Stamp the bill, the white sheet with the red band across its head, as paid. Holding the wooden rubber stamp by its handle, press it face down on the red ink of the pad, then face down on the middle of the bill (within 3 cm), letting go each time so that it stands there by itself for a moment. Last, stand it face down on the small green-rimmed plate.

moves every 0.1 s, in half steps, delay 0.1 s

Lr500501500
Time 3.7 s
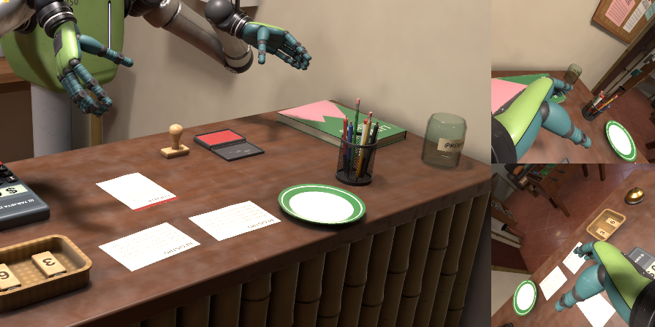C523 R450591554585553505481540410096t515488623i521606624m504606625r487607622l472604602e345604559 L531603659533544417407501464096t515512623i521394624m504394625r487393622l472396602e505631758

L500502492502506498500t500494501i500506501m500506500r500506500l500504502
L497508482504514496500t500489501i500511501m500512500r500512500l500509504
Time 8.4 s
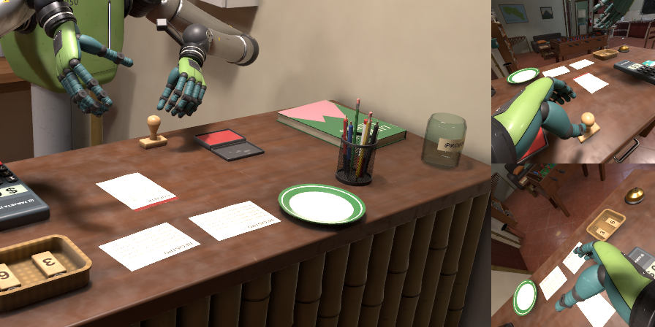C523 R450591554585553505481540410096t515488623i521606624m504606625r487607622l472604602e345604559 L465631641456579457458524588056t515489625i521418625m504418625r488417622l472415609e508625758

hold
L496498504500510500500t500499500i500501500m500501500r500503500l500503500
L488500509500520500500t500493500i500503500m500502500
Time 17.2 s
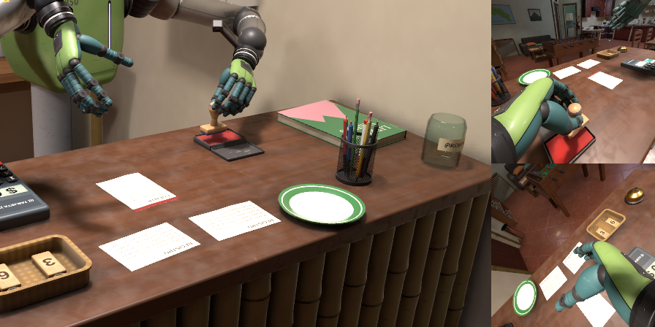C523 R450591554585553505481540410096t515488623i521606624m504606625r487607622l472604602e345604559 L492630645450578461469525592025t516473624i521434625m504434625r488439622l473438609e510609769

L453488410500496500500e525540397
L451492410
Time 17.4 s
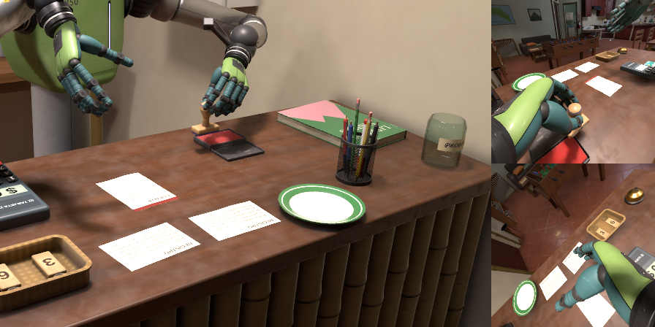C523 R450591554585553505481540410096t515488623i521606624m504606625r487607622l472604602e345604559 L487627636450578461468525591025t516473624i521434625m504434625r488439622l473438609e514613759

L451494410t501486496i499507498
L453498412498498498500t501484496i499508498
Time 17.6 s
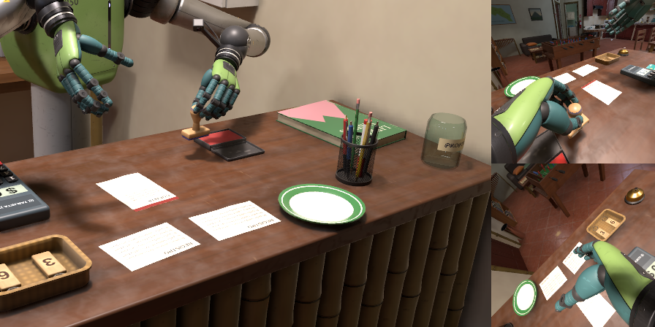C523 R450591554585553505481540410096t515488623i521606624m504606625r487607622l472604602e345604559 L481626623451578461467525591025t516473624i521434625m504434625r488439622l473438609e516619741

L451502412498496498500t501483495i499510497m501506498
L451504412
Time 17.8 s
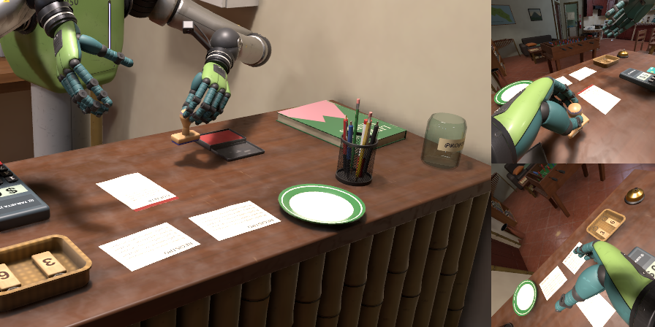C523 R450591554585553505481540410096t515488623i521606624m504606625r487607622l472604602e345604559 L477626616451578460467525591024t516473624i521434625m503434625r488439622l473438609e516621735

L453506412500498500500
L453510412500498500500
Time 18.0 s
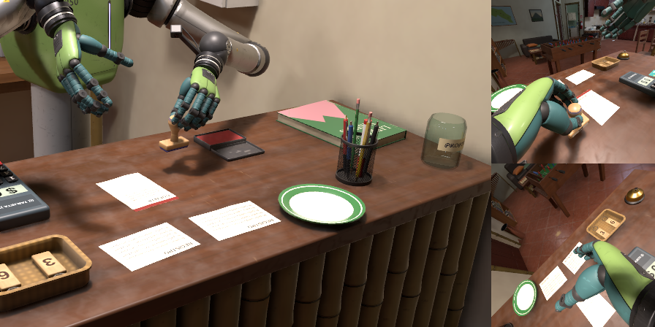C523 R450591554585553505481540410096t515488623i521606624m504606625r487607622l472604602e345604559 L472627606452578460466526590024t516473624i521434625m504434625r488439622l473438609e515624723

L454516414e471514407
L454522418500496498500e468514416
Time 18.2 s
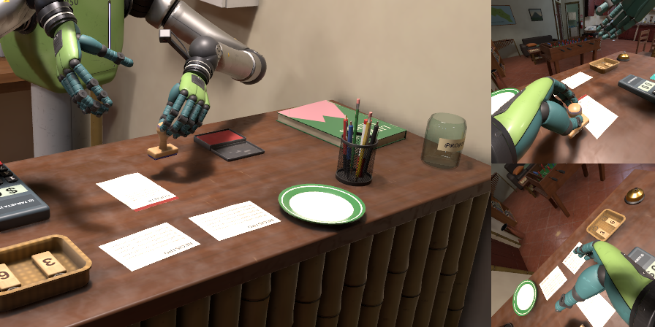C523 R450591554585553505481540410096t515488623i521606624m504606625r487607622l472604602e345604559 L467628596452578460465525590024t516473624i521434625m504433625r488439622l473438609e512626712

L460526428
L469530444
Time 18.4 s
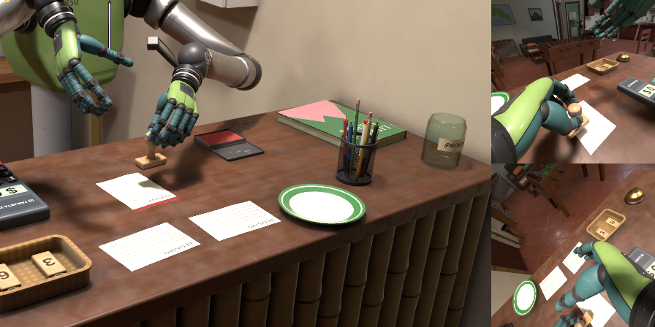C523 R450591554585553505481540410096t515488623i521606624m504606625r487607622l472604602e345604559 L462630587452578459464525590024t516473624i521434625m504433625r488439622l473438609e508628702

L480532463498498500500
L489528483
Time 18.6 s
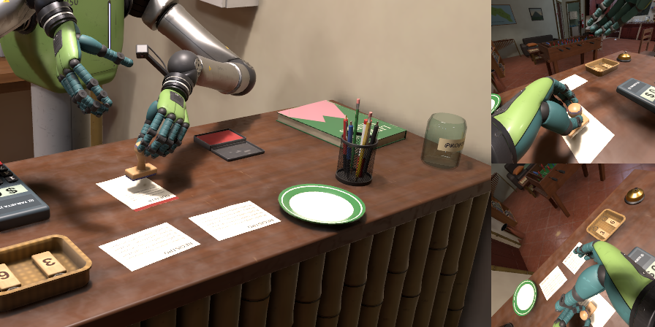C523 R450591554585553505481540410096t515488623i521606624m504606625r487607622l472604602e345604559 L459633581453578459464525590024t516473624i521434625m504433625r488439622l473438609e505629696

L498516496t500486496i500508498
Lt500489497i500507498m500505498
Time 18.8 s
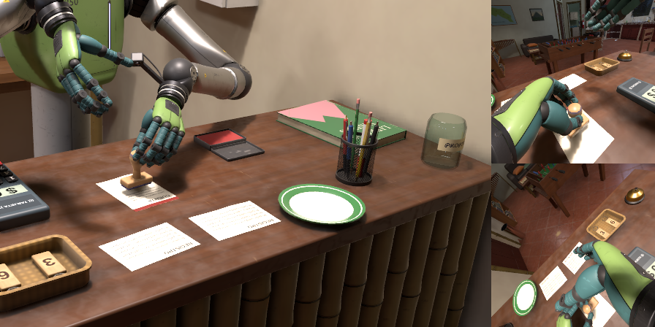C523 R450591554585553505481540410096t515488623i521606624m504606625r487607622l472604602e345604559 L457637578453578458463526589024t516473624i521434625m504433625r488439622l473438609e502632695

hold
hold
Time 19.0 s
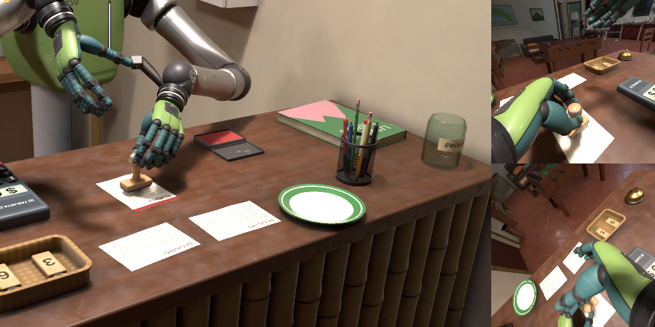C523 R450591554585553505481540410096t515488623i521606624m504606625r487607622l472604602e345604559 L457637578453578458463526589025t516473624i521434625m504433625r488439622l473438609e502632695

L500504500m500505499
L500510500
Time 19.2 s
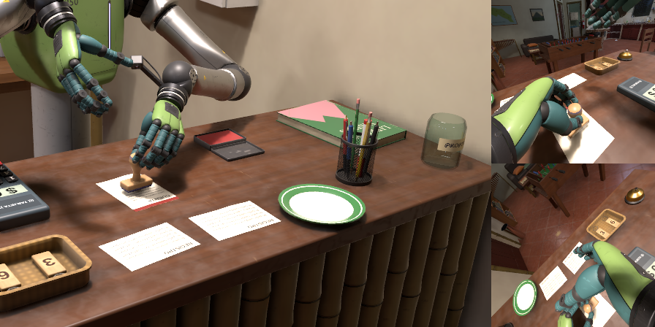C523 R450591554585553505481540410096t515488623i521606624m504606625r487607622l472604602e345604559 L457637578453578458463526589025t515473624i521434625m504434625r488439622l473438609e502632695

L500512500
L500510500
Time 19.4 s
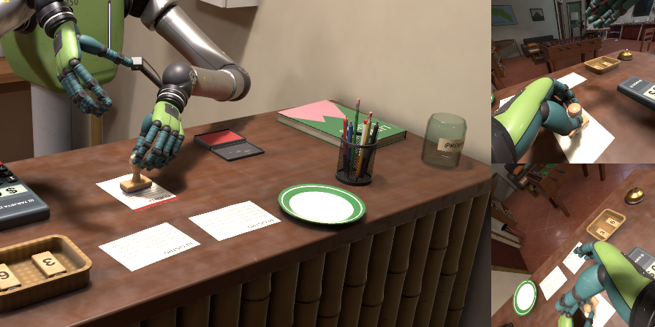C523 R450591554585553505481540410096t515488623i521606624m504606625r487607622l472604602e345604559 L457638578453578458463526589025t515473624i521434625m504434626r488439622l473438609e502632695

L500508500
L500506500
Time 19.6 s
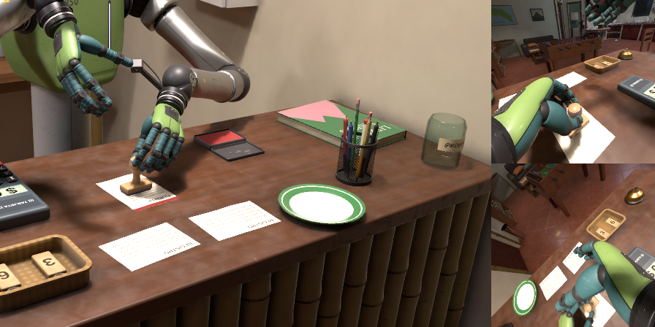C523 R450591554585553505481540410096t515488623i521606624m504606625r487607622l472604602e345604559 L458639578453577458463526589025t515473624i521434625m504434626r488439622l473438609e502633696

L500506500t501488497
Lt501486496i500508498
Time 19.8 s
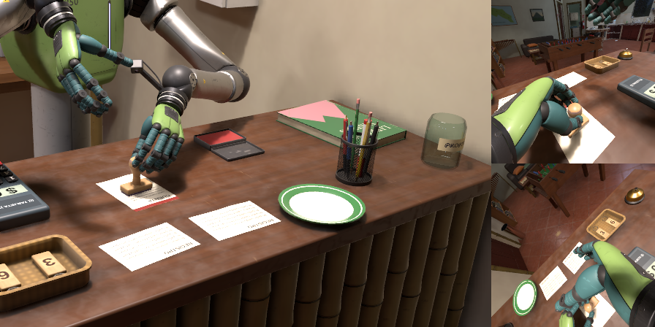C523 R450591554585553505481540410096t515488623i521606624m504606625r487607622l472604602e345604559 L457639578453577458463526589025t516473624i521434625m504433626r488439622l473438609e502633696

Lt501484496i500509498m501506498
Li499510498
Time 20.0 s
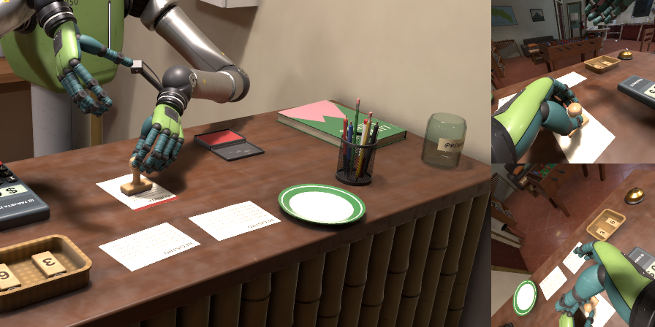C523 R450591554585553505481540410096t515488623i521606624m504606625r487607622l472604602e345604559 L457640578453577458463526589024t516473624i521434625m504433626r488439622l473438609e502633696

Lt500488497i499507498m500505498
L500498502t500496499i500503499m500502499
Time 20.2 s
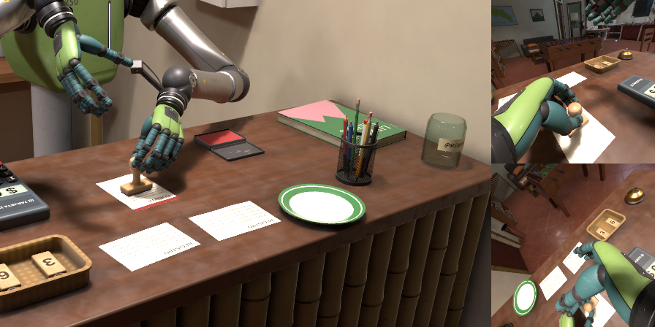C523 R450591554585553505481540410096t515488623i521606624m504606625r487607622l472604602e345604559 L457640578453577458463526589024t516472624i521434626m504433626r488439622l473438609e502633696

L500494502t500501500i500500499m499500500r500499500l500499500
L500494500t500502500i500499500m500499500r500498500l500498500
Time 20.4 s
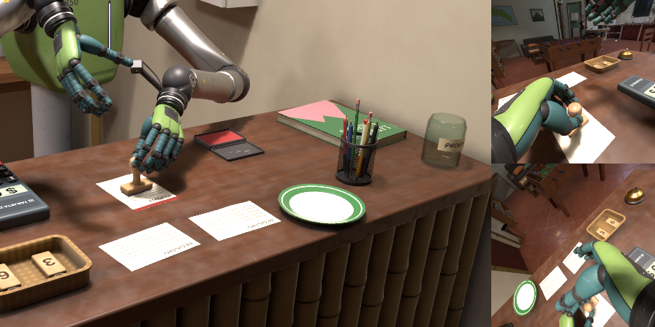C523 R450591554585553505481540410096t515488623i521606624m504606625r487607622l472604602e345604559 L458639578453577458463526589026t516473624i522433625m504433626r488439622l473438609e502633696

Lt500502500i500498500m500498500r500497500l500497500
Lt500502500i500497500m500497500r500497500l500497500
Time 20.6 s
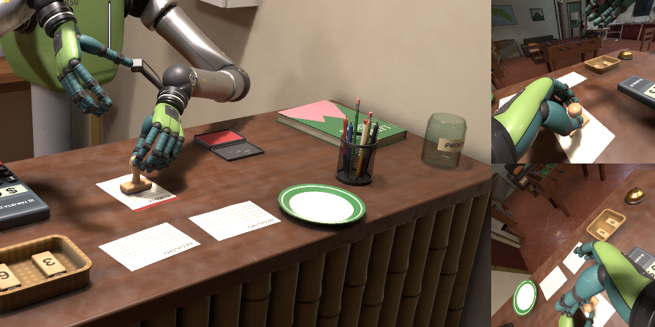C523 R450591554585553505481540410096t515488623i521606624m504606625r487607622l472604602e345604559 L458639578453578458463526589028t516475624i521433625m503432626r488438622l473437609e502633696

Lt500505500i500494500m500493500r500493500l500493500
Lt500509500i500491500m500490499r500485500l500487500
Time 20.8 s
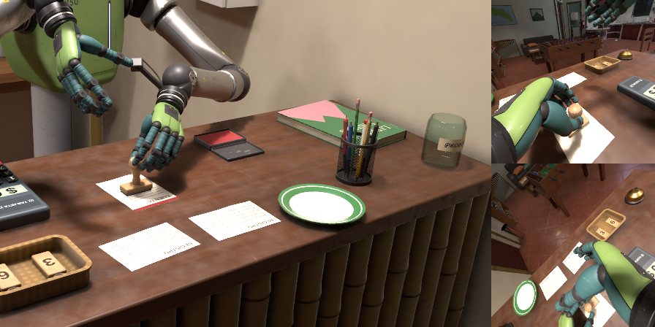C523 R450591554585553505481540410096t515488623i521606624m504606625r487607622l472604602e345604559 L457638578453578458463526589031t516476624i522430625m503430626r488436622l473434609e502632695

L500500500500498500500m500493499l500487500
L500500500498490502500t499505500l500491500
